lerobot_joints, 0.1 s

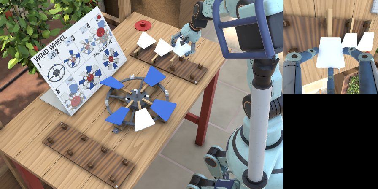R joints 32 4 116 26 35 -20, 415 -207 96, 35 -2 -94, 81 -50 31, 69, tips 0 -43 146, 37 22 147, -37 21 146. Torso joints 172. Base. Camera -113 916 1157, 37 -54 -75, -84 -55 -2
{"j1.pos": 31.5, "j2.pos": 4.3, "j3.pos": 115.7, "j4.pos": 26.2, "j5.pos": 34.8, "j6.pos": -19.8, "grip.pos": 49, "thumb_x.pos": 0.0, "thumb_y.pos": -43.1, "thumb_z.pos": 146.5, "index_x.pos": 36.6, "index_y.pos": 21.6, "index_z.pos": 146.7, "middle_x.pos": -37.0, "middle_y.pos": 21.0, "middle_z.pos": 146.3, "t1.pos": 172.0, "forward.pos": 0.0, "left.pos": 0.0, "turn_left.pos": 0.0}

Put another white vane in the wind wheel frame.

{"j1.pos": 28.9, "j2.pos": 1.7, "j3.pos": 112.0, "j4.pos": 20.7, "j5.pos": 41.5, "j6.pos": -17.6, "grip.pos": 39, "thumb_x.pos": 0.0, "thumb_y.pos": -39.3, "thumb_z.pos": 145.9, "index_x.pos": 32.6, "index_y.pos": 17.6, "index_z.pos": 145.7, "middle_x.pos": -32.6, "middle_y.pos": 18.5, "middle_z.pos": 145.7, "t1.pos": 172.0, "forward.pos": 0.0, "left.pos": 0.0, "turn_left.pos": 0.0}
